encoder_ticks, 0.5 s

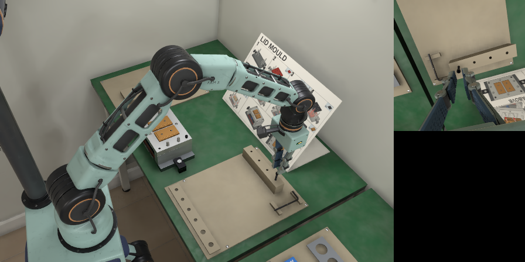R joints -14 43 -15 79 12 59 -11, 611 47 113, 0 0 -100, -14 99 0, 16. Torso joints 336. Base. Camera 115 -566 1059, 23 64 -73, 94 -33 1
1887,2540,1876,2951,2184,2721,1919,16,336,0,0,2048

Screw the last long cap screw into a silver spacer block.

1887,2544,1878,2964,2185,2699,1916,22,336,0,0,2048
